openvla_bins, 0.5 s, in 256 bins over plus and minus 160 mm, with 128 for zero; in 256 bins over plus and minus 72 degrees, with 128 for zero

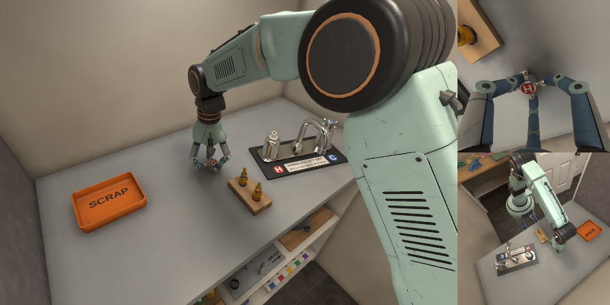R -56 27 670, -4 76 64, -91 -29 29, 40, tips 0 -28 146, 24 14 146, -24 14 146. Base. Camera 490, 5 -76 -64

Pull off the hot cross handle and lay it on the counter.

127 137 136 128 128 128 45 128 128 128 128 128 128 128 128 128 128 128 128
